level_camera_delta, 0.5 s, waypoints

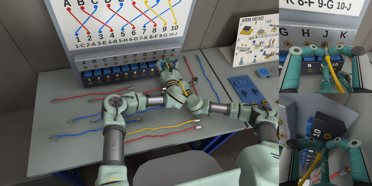R 200 774 666, -46 6 88, -12 99 -12, 11, tips 0 -15 130, 10 4 131, -13 6 131. L 152 654 653, -11 3 99, 81 -58 11, 9, tips 0 15 131, 10 -5 131, -11 -5 131. Base. Camera 1698, 3 82 57, 100 -3 0

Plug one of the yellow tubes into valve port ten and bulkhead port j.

R498501514498487506489t499507495i498501499m513488486 L498501506502500501491t500489493i489509490m514512487 B500500500
